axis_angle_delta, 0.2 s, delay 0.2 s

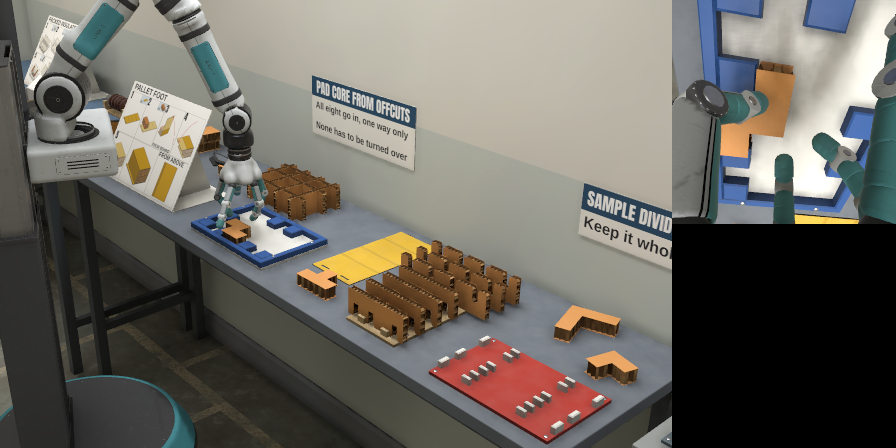R 464 -83 71, 1 0 -100, 93 -37 1, 52, tips 0 -34 147, 108 -35 133, 20 27 147, -20 28 147, -112 -36 129. Base. Camera 91 -2161 976, 26 87 -41, 96 -29 0

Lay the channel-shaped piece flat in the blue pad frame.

position: 6.2 6.8 2.9; rotation: -0.17 0.14 0.98 1.4; gripper: 5.2; thumb: 0.0 0.0 0.0; index: 0.4 -0.1 -0.4; middle: 0.0 0.0 0.0; ring: 0.0 0.0 0.0; little: -0.1 0.0 0.0
base: 0.0 0.0 0.0
